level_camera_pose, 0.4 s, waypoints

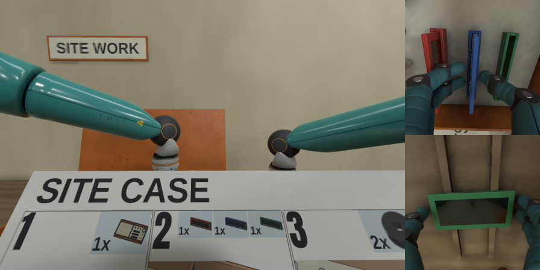R 199 286 336, -1 100 0, -100 -1 -1, 122, tips 0 -70 145, 12 69 147, -12 69 147. L -84 252 314, 1 100 0, 1 0 -100, 18, tips 0 18 145, 12 -17 147, -12 -17 146. Base. Head 0 5. Camera 307, 0 9 100, 100 0 0
R550572334499600500400499499122t500500500i500500500m500500500 L479563328501600500501500400018t500500500i500500500m500500500 B500500500 E500500

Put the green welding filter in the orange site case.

R550571334499600500400499499120t500502500i500498500m500498500 L479563329502600500502500400020t500501500i500499500m500499500 E500501
